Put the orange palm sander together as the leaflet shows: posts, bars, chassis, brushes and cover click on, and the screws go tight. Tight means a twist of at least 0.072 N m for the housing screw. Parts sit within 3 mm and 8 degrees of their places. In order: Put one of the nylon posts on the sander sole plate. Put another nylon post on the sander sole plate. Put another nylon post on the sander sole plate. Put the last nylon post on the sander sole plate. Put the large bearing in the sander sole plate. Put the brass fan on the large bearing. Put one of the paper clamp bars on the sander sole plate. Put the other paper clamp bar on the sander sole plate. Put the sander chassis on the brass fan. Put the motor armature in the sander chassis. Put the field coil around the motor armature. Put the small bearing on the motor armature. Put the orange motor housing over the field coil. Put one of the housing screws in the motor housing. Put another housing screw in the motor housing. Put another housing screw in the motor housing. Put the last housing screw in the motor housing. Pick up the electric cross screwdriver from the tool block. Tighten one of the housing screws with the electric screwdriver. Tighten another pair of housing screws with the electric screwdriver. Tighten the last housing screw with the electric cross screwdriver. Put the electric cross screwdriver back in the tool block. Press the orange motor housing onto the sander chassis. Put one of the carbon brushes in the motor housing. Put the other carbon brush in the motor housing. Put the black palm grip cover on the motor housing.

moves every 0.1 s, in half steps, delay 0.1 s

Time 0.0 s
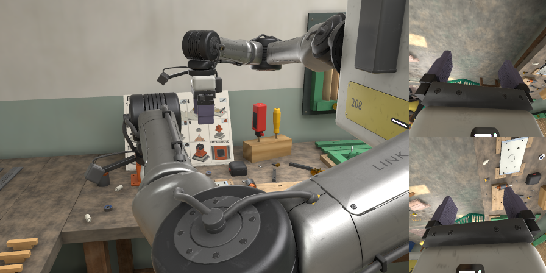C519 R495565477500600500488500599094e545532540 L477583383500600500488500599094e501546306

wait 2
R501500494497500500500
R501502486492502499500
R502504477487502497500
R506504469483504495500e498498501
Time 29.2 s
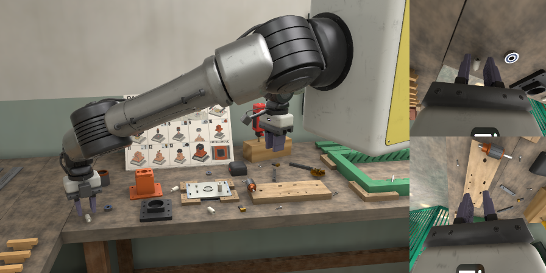C519 R548599508500600500447500585022e622544542 L407638482500600500588500548028e445554420

L502522499
L500514500
L500506500501500502472
L500502500
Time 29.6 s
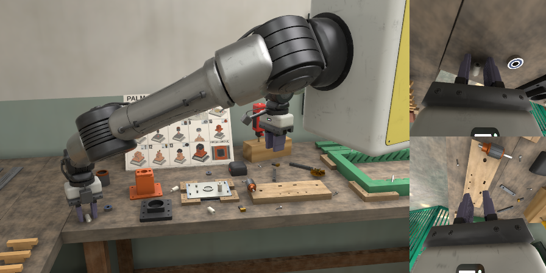C519 R548599508500600500447500585022e622544542 L407640483500600500588500547028e446556422

hold
hold
hold
hold
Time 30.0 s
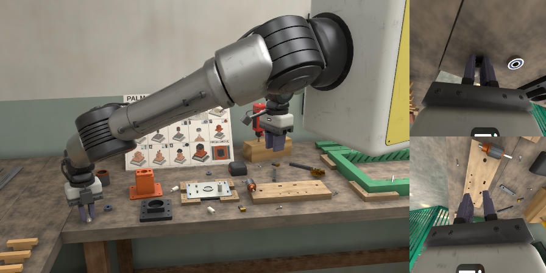C519 R548599508500600500447500585022e622544542 L407640482499600500588500547013e446556421

R496498501500498500495 L500496500
R479494509497498505500 L501474502500498497500
R457488520490496513500 L505446503503490495500
R427480534481494524500 L524418511507470489500
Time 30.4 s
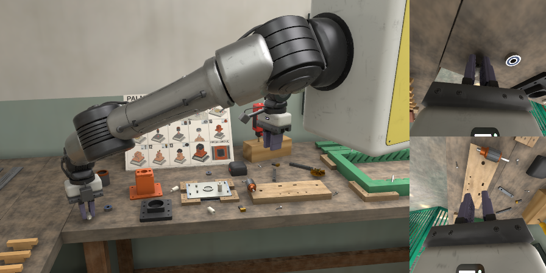C519 R544598510496600496446501584017e621544541 L408635483501600501586498550013e444553419

R403472543471490534500 L553406521510452481500e474452452
R392466551466488543500 L582416531513438474500
R390464551464488550500 L601436539512432470500
R391468547465488552500 L612456543509430464500
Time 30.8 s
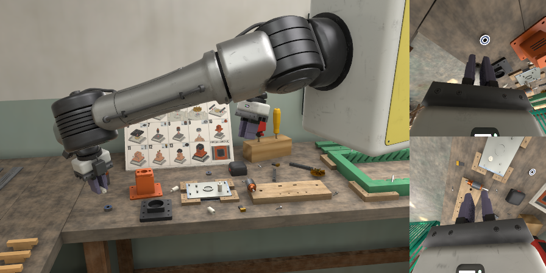C519 R519590521465588468437504578017e617548539 L426616490516598515551479584013e440545409

R397478538468490549500 L612468543507432464500
R413498517476494537500e453538471 L616476545504432461500
R439520495485496523500e461530475 L619480545502434458500
R462530482493498511500 L622484545498436453500e505514509
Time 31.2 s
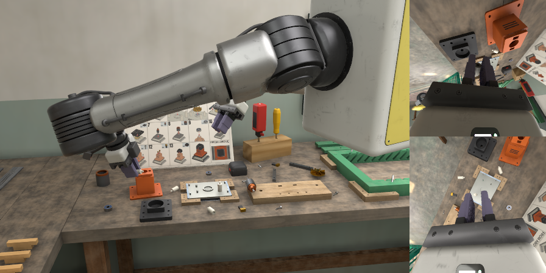C519 R503590523449572453433501574017e608556534 L448611498531591528504470595013e441547407

R475530479 L623484547495438453500
R486518489 L624482548492440452500
L627480549491444454500
L626478547490454456500
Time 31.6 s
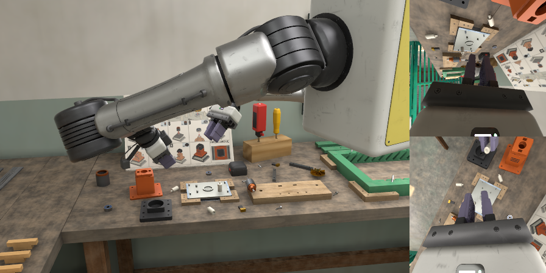C519 R500594521448571453433500574017e605558531 L474607509545580541453482587013e443552411

L616476545491462461500e515522537
L585478532493474472500
L552484520495484484500
L526490510498492491500
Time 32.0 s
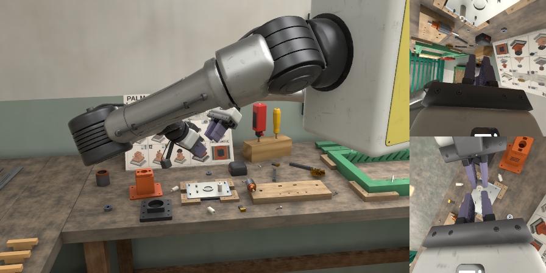C519 R500594521448571453433500574017e605558531 L494603516552571547434499575013e445556418

L511496504
hold
L500500500
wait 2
R493508495
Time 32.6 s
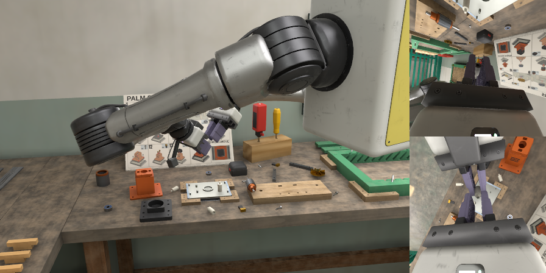C519 R500594521448571453433500574017e605558531 L495602517553571547433500575013e446556418

R488514489 L500500500
R488514489
R495506497501500502483
R498502501
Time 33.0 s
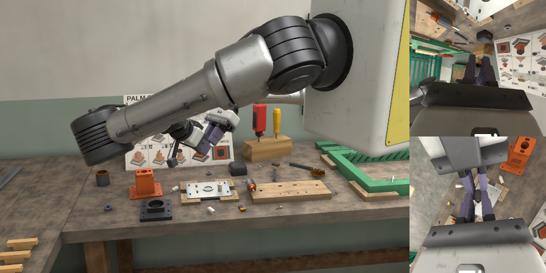C519 R498597519448571453433500574017e603560530 L495602517553571547433500575013e446556418

R500500500500500500500
R500500500
hold
hold
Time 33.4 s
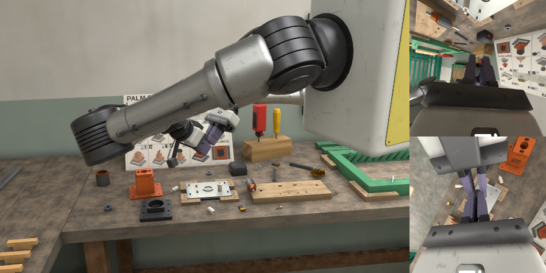C519 R498596519447571453433500574004e603560530 L495602517553571547433500575013e446556418

L500500500500500500510
L500500500500500500509
hold
hold
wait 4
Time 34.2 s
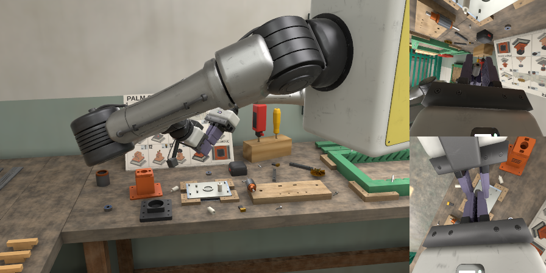C519 R498597519448571453433500574004e603560530 L495602517553571547433500575022e446556418

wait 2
R510484510 L486494489498500501500
R522476518503500495500 L470486478495500504500
R524496519513502481500 L457474488485500517500
R520532512526504466500 L452462508471500531500
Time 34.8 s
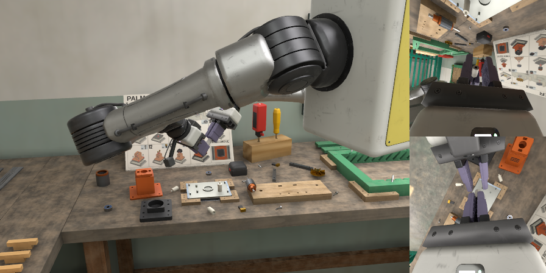C519 R501594522450573455433500575004e605556532 L491600514551573545433500574022e444552416

R515564509538508451500 L446450526461500544500
R512590506544510443500 L442442537456500551500
R511608504546510442500e414482464 L439436542455500552500e519430609
R510612502542508448500e409500448 L443434544457500548500
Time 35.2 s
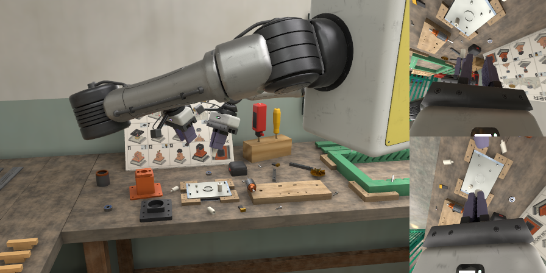C519 R504609523479596481438502579004e592551529 L479589520523595521433500575022e445540435

R505586503529506466500e437512454 L455446534468500536500
R503556500514502486500 L471464521481500524500
R504530499505500496500 L486482511
R502514499502500499500 L497494505497500503500
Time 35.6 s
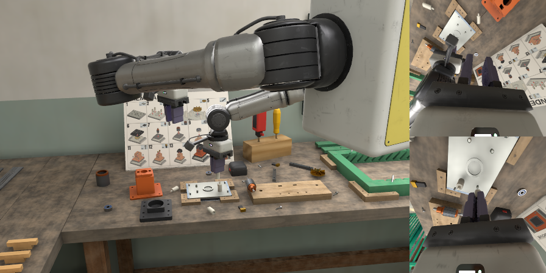C519 R505626524500600500441500581004e583554521 L470579526500600500433500575022e449532447

R500504500
R499502498
hold
hold
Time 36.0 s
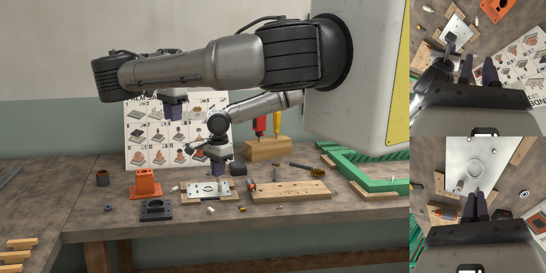C519 R505627524500600500441500581004e582554521 L470579526500600500433500574022e449532447

R500502500
R500504500
R500506500
R500506500
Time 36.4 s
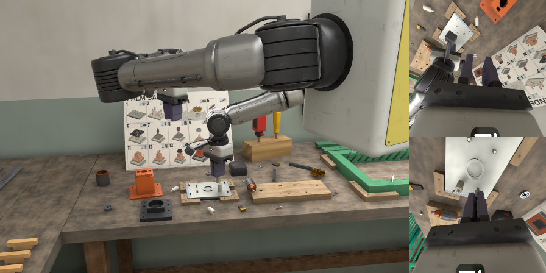C519 R505628524500600500441500581004e582554521 L470579526500600500433500574022e449532447

R500506500
R500508500
R500510500
R500512500
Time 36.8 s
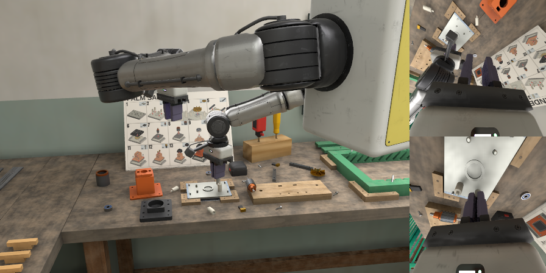C519 R505629524500600500441500581004e582555520 L470579526500600500433500574022e449532447

R503520497
R506526498
R509534495499500498500
R511540494
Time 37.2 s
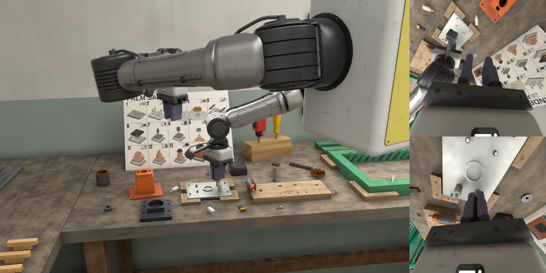C519 R505631524500600500441500581004e582556519 L470579526500600500433500574022e449532447

R512542493
R511538494
R507522497
R502506499500500500500 L502500496
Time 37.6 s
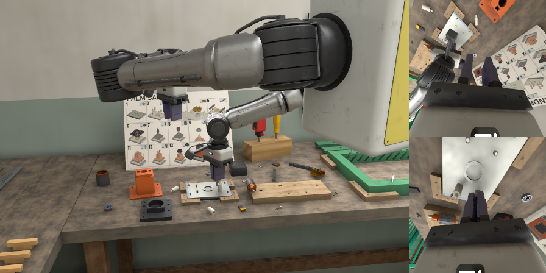C519 R505631524500600500441500581004e582556519 L470579526500600500433500574022e449532447

R502502499
R500502500500500500500
hold
hold
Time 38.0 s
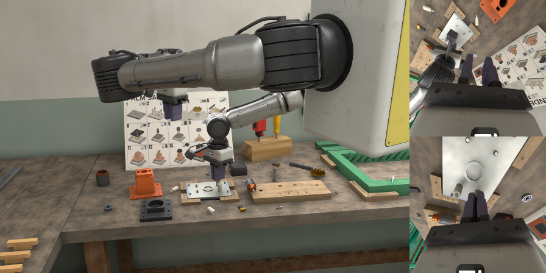C519 R505631524500600500441500581004e582557519 L470579526500600500433500574022e449532447

R500502500500500500511
hold
hold
hold
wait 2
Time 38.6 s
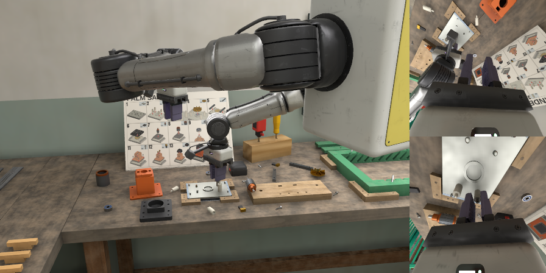C519 R505631524500600500441500581015e582557519 L470579526500600500433500574022e449532447

R500496500
R500480500
R500462500
R500456500e505470519
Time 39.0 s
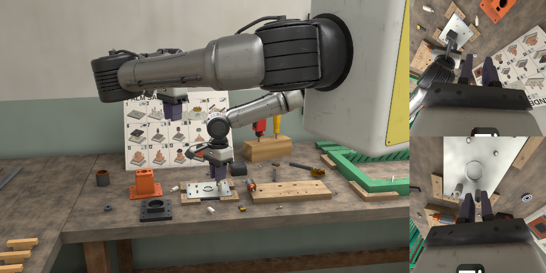C519 R505628524500600500441500581015e583555521 L470579526500600500433500574022e449532447

R500462500
R500478500
R500494500
hold
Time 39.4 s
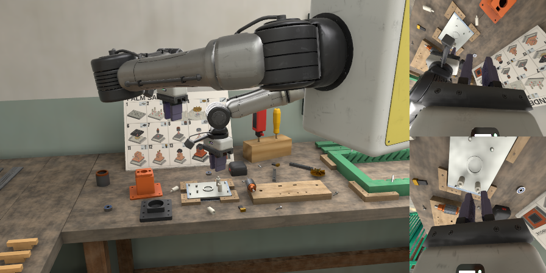C519 R505622524500600500441500581015e583551523 L470579526500600500433500574022e449532447

hold
R500500500 B500500501
B500500511
B500500527
B500500542
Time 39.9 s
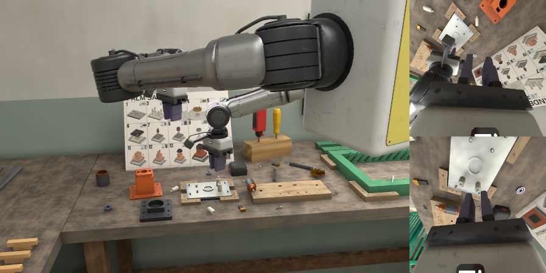C519 R503622522500600500440500580015e579551523 L468579524500600500432500573022e448532442

B500500546
B500500538
B500500521
hold
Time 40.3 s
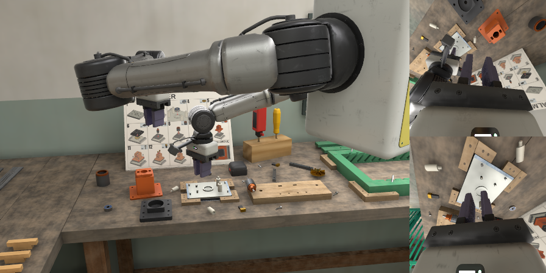C519 R491622511500600500430500572015e568551522 L456579508500600500423500564022e446532427

hold
hold
hold
R504504486500514500513
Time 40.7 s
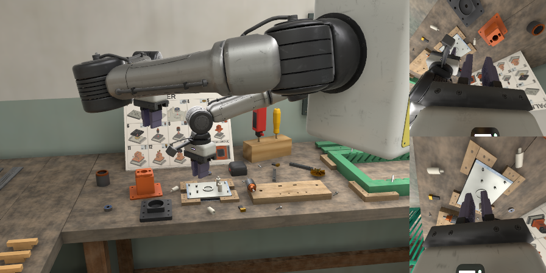C519 R491622511500600500430500572015e568551522 L456579508500600500423500564022e446532427

R510506474500530500500
R514508460500550500500
R515506455500564500500
R516506453500572500500
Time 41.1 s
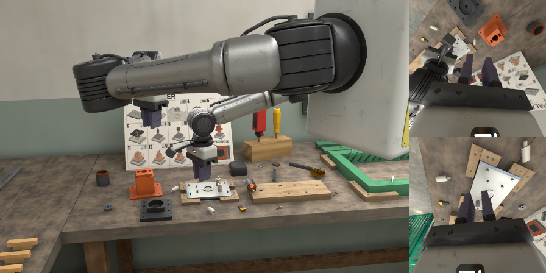C519 R493623505500600500453500588027e570554522 L456579508500600500423500564022e446532427

R516504456499574498500e506514498
R514504457497574500500e505514496
R511504460500574500500
R513506461500576500500
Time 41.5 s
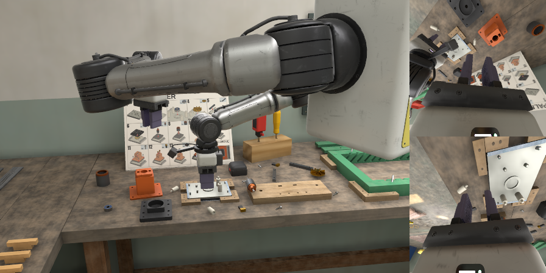C519 R496624495500600500506500600028e571557521 L456579508500600500423500564022e446532427

R513508461500576500500
R514512463499576498500
R512518464499574498500e506528485
R510526471500568500500e506528485
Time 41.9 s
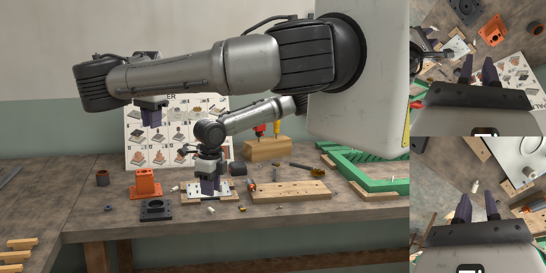C519 R500626486500600500564500577028e573564518 L456579508500600500423500564022e446532427

R506532479500560500500e508530481
R504536486500538500500
R501536494500516500500
R500524500
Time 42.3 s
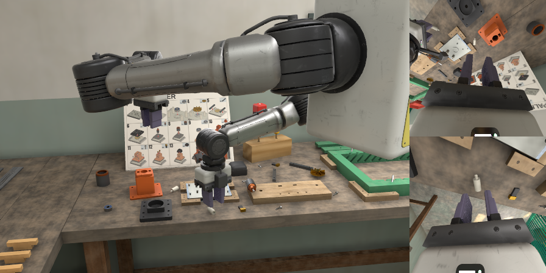C519 R500634483500600500584500555028e574569514 L456579508500600500423500564022e446532427

R501508502500502500500
hold
hold
R500510503
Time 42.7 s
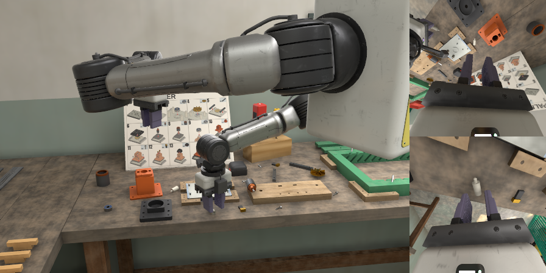C519 R501635483500600500584500554028e574570513 L456579508500600500423500564022e446532427

R500520503501502502500
R501524502
R501520502
R500514500
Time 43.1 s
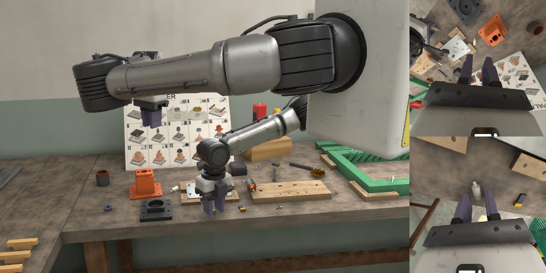C519 R501639484500600501585500553028e574572512 L456579508500600500423500564022e446532427

R500508500500500500472
hold
R500500500
hold
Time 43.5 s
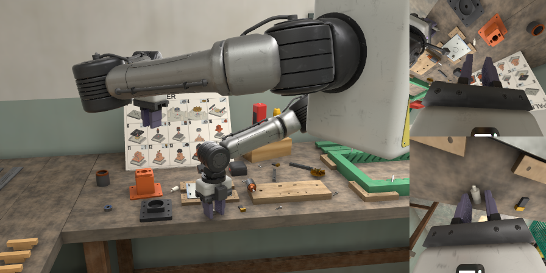C519 R501640484500600501585500553028e574572512 L456579508500600500423500564022e446532427

hold
hold
hold
hold
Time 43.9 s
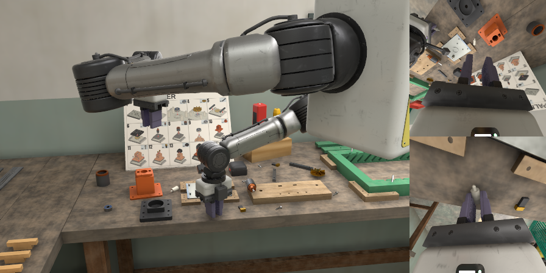C519 R501640484500600501585500553013e574572512 L456579508500600500423500564022e446532427

R500496500 L503502500499502498495
R500476500501498502500 L523506502499510493500
R500452503502494506500 L546512506497522484500
R503428513505478519500e523466554 L567518510499538473500
R507412528511462532500e542456574 L578522511501550463500
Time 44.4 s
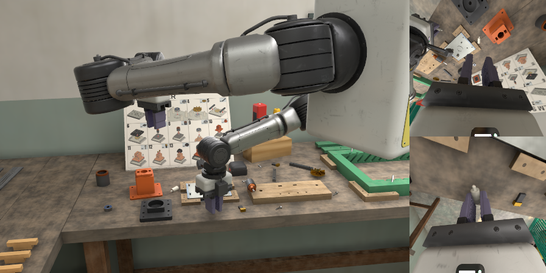C519 R500633484496600502582503557013e577568518 L462581509508600498432507573020e448535430

R513420541517454540500e560458577 L581520511504554458500
R519436549521452545500e571462571 L580518510507556455500
R523450556527452545500 L576518508511554453500
R525456562531454544500 L574518509515552452500
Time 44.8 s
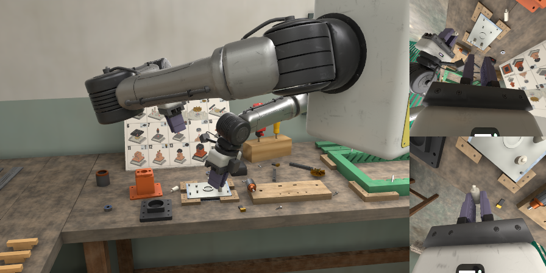C519 R503617493463593508555515582013e591560533 L480585511537592493471519594017e452542434

R527460565533458540500 L573520508521550452500
R530458566535462536500 L573522505523548453500
R526462554527474527500 L568528501521538462500
R516470536517484517500 L560534498516526472500
